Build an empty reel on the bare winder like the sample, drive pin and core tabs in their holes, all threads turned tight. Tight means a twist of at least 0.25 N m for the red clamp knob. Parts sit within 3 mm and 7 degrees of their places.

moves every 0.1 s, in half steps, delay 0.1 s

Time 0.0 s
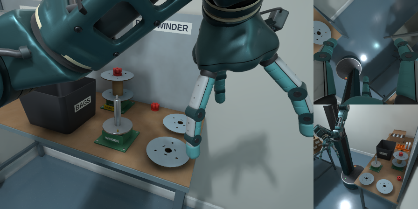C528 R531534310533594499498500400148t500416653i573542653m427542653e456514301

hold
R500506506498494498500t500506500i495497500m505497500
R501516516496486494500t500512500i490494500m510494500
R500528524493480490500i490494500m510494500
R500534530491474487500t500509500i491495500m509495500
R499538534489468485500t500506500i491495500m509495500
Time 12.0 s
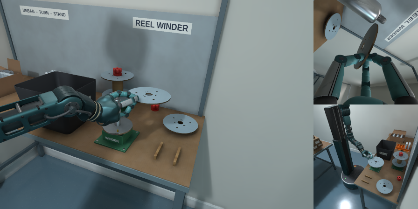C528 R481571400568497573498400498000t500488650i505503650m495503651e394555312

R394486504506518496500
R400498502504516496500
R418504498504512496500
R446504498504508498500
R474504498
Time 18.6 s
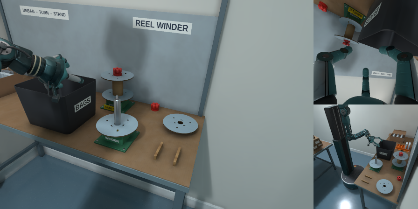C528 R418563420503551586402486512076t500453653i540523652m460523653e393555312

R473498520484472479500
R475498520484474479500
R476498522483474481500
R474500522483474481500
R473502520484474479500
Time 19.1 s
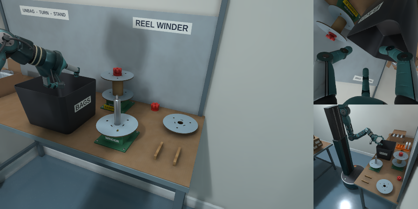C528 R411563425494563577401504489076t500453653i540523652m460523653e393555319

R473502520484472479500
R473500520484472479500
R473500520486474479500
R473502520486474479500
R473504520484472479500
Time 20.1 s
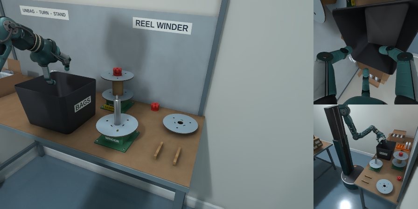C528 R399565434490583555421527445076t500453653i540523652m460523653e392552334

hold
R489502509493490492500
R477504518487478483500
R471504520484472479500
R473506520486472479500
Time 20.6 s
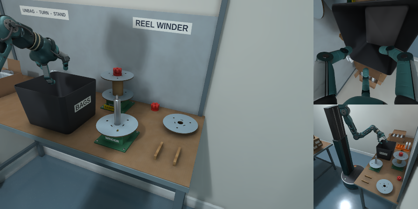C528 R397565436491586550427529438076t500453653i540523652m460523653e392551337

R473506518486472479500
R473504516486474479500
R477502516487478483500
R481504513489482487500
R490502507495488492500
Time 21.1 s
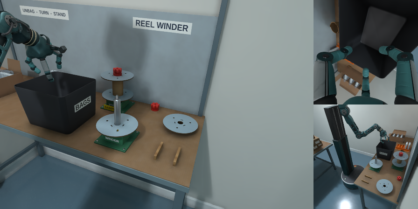C528 R390567440497593537451531419076t500453653i540523652m460523653e389547346

hold
R502500498500500500500
hold
R500500500 B501500500
B507500500
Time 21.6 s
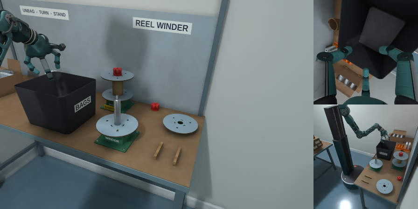C528 R389567441499594534456531415076t500453653i540523652m460523653e388547347

B519500500
B533500500
B545500500
B554500500
B559500500
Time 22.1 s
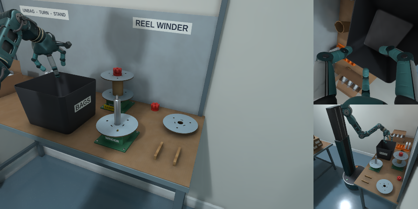C528 R392566453499594535456531416076t500453653i540523652m460523653e392547360

B561500500
B560500500
B555500500
B547500499
B536500499
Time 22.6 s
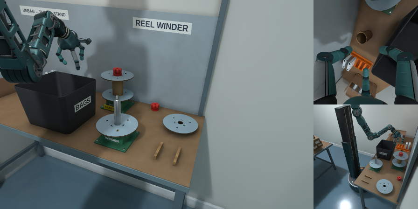C528 R401567485499594534456530416076t500453653i540523652m460523653e401547391

B524500500
B510500500
hold
hold
hold
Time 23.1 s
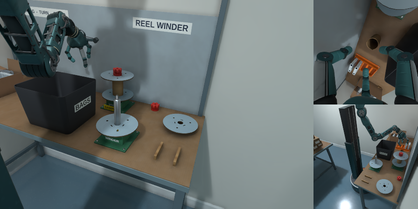C528 R404567495499594534456530416076t500453653i540523652m460523653e404547401

hold
hold
hold
hold
hold
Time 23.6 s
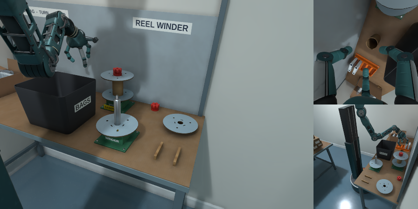C528 R404567496499594534456530416076t500453653i540523652m460523653e404547401

hold
R500530500
R500562502
R500580500
R498582498
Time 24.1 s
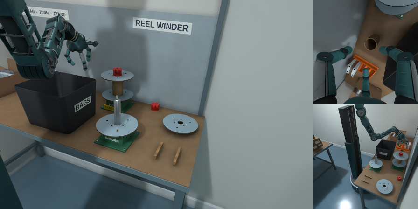C528 R404576495499594534456530416076t500453653i540523652m460523653e404548398

R498560498
R500532498
R500512500
R500504500
hold
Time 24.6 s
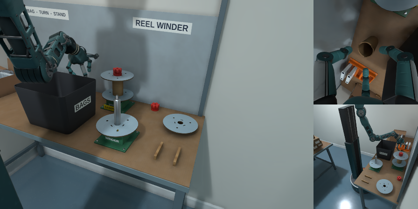C528 R404587495499594534456530416076t500453653i540523652m460523653e405549396

hold
R499506508490500499500
R499514518480500500500
R500520526470502498500
R502524526464502497500
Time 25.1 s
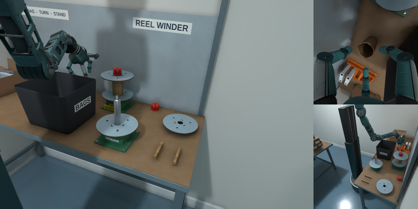C528 R404589497500597525456522413076t500453653i540523652m460523653e404545405

R501528518466500499500
R502532506470498500500
R502536500482498501500
R502538498
R500534498
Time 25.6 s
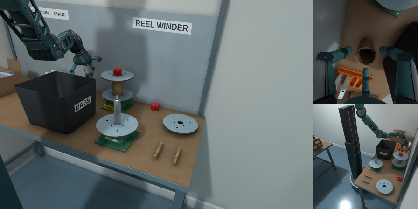C528 R404597500500600500456500410076t500453653i540523652m460523653e403536418

R500522500
R498510500
hold
R500500500
hold
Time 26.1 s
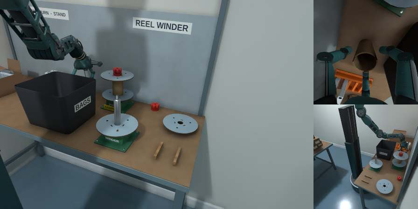C528 R404603499500600500456500410076t500453653i540523652m460523653e403536418

Rt500503500i498499500m502499500
Rt500509500i493496500m507496500
Rt500512500i490494500m510494500
Rt500512500i490494500m511494500
Rt500512500i490494500m511494500
Rt500501500i497498500m501499500
Rt500503498i496498498m505497498
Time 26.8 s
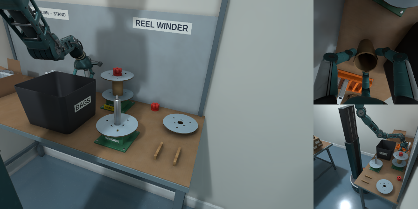C528 R404603499500600500456500410054t500466653i531518653m469518653e403536418

Rt500506497i492495497m509495496
R500496500500502500500t500510496i490494496m512493495
R502472500500504500500t500509497m511494496
R504444500500506500500
R510416497500512500500t500508498
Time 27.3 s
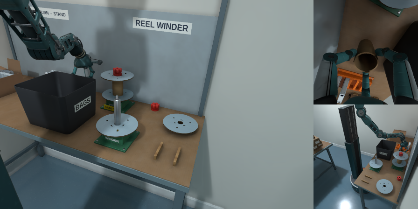C528 R404598499500600500455500411052t500467652i530517652m470517652e403536418

R518400495500520500500
R527396492500522500500
R535396489500522500500
R543398489498524500500
R551402486498526500500
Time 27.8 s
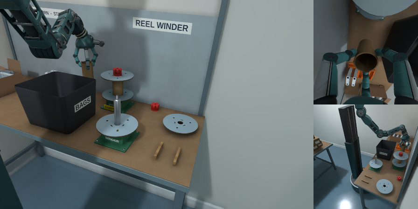C528 R411572497500600501439501421052t500466652i530517652m470517652e404535420

R557406484498526500500
R565412481498528500500
R573422480498532500500
R582432476500534498500
R590450471500534498500
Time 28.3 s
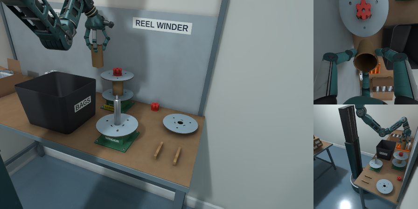C528 R429548492500600500420500441052t500466652i530517652m470517652e411529427

R596466467498536500500
R599480462498536500500
R601492460500534500500
R599504454500534500500
R597510451500534498500
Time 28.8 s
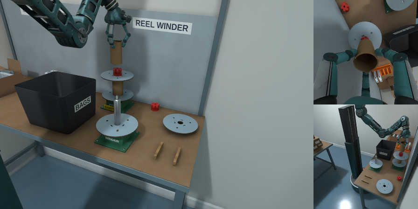C528 R458542481499600501404500473052t500466652i530517652m470517652e427526427

R592514447498532498500
R588516443500532500500
R576516446500528500500
R559512455500522498500
R532508474498514498500
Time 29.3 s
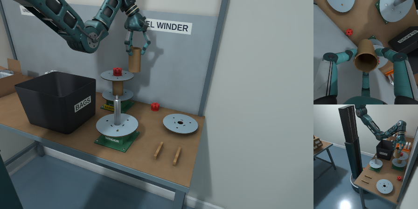C528 R479545468500600501400500499052t500466652i530517652m470517652e436527421

hold
R498500500500500500500
hold
hold
B499500500
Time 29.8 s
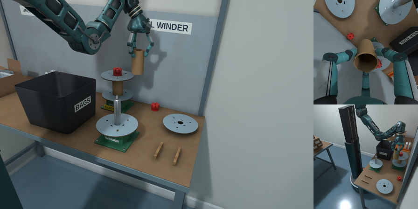C528 R481546466500600500400500503052t500466652i530517652m470517652e438528420

B493500500
B481500500
B467500500
B455500500
B447500501
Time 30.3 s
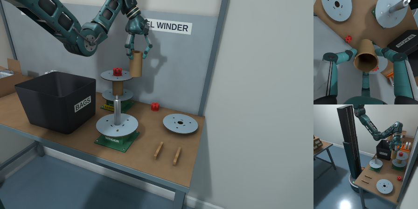C528 R478547454500600500400500503052t500466652i530517652m470517652e435528407

B441500501
R500498498 B439500501
B441500500
B445500500
B452500500
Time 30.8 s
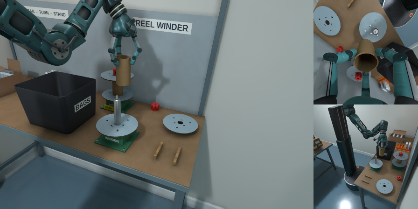C528 R469546425500600500400500503052t500466652i530517652m470517652e427528382

B463500501
B476500501
B488500500
hold
hold
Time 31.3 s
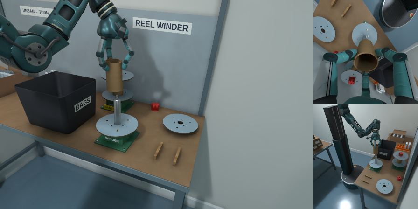C528 R465546410500600501400500503052t500466652i530517652m470517652e422528365

hold
hold
hold
hold
hold
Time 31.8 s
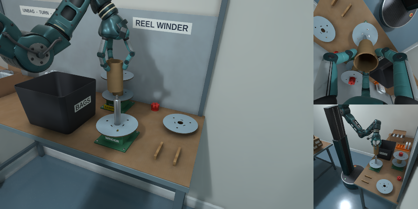C528 R465546411500600500400500503052t500466652i530517652m470517652e423528365

hold
hold
R502528502500510500500
R502556502500520500500
R502576502500524500500
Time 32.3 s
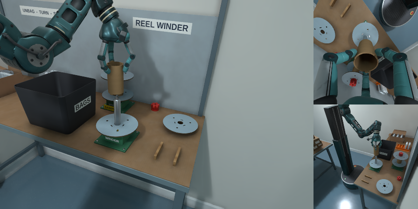C528 R466550411500600500400500508052t500466652i530517652m470517652e422528365

R502586504500528500500
R500592504498530500500
R500588502498530500500
R500576498500526500500
R500562498500520500500
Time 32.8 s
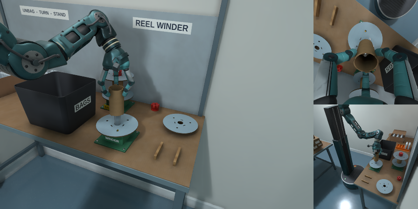C528 R466574412499600499406500534052t500466652i530517652m470517652e420532362

R500546500500516500500
R500530502500512500500
R500516500
hold
hold
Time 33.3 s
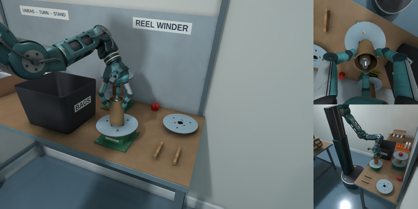C528 R466583412499600499410499544052t500466652i530517652m470517652e420532362

hold
hold
R500504500
R502508500500500498500
R502510500
R500510500
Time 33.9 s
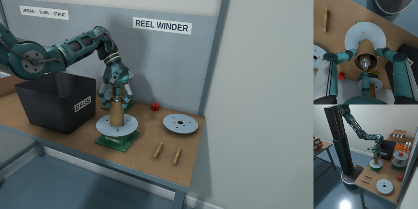C528 R466584412499600499410500544052t500466652i530517652m470517652e420532362

hold
hold
Rt500507498i491494497m509494497
Rt500496502i501500501m499500501
Rt500470503i523513503m477513503
Rt500447496i547527496m450529495
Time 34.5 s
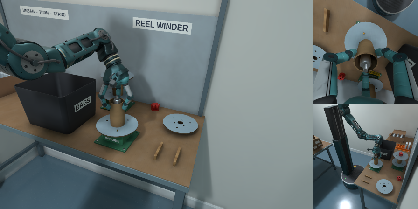C528 R466585412500600499410500544053t500466652i530517652m470517652e420532362

Rt500439486i558534486m443533487
Rt500455483i538522488m456525483
Rt500474486i526515485m476514485
hold
hold
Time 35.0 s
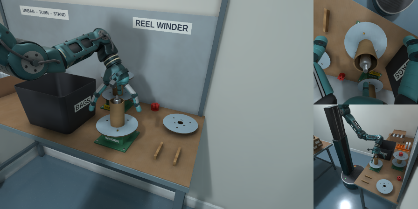C528 R466586412500600499410500544148t500400642i587550643m410552641e420532362

Rm498501499
Rt500498497
hold
R500498500t500504502i498499501m502499501
R500480498i497498502m503498502
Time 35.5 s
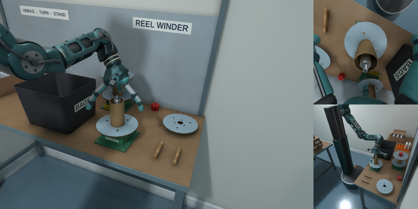C528 R466586412500600499410500544148t500392635i594554637m405555637e420532362

R500458498t500511507i488493508m512493508
R500450500t500501501i498499501m502499501
R500452500498500500500t500505503i490494506m510494506
R498462502492500501500t500496498i504502497m497502497
R498472504484500501500
